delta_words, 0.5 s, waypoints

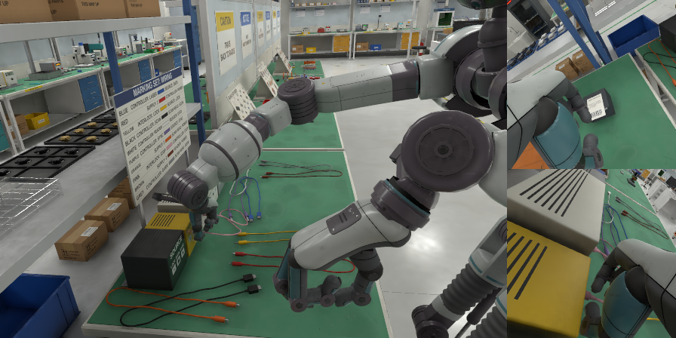R -184 635 945, -3 100 0, 31 1 95, 7, tips 24 39 133, 26 78 135, 8 54 91. L 78 366 362, -1 100 0, 100 1 4, 10, tips 24 -37 133, 26 -80 135, 9 -54 93. Base. Camera 675, -2 40 92, 100 5 0

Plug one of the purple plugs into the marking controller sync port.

R right 4 up 12 open 3t500497500i500501500m500500501 L right 0 close 1t500500500i500500500m500500500 B500500500
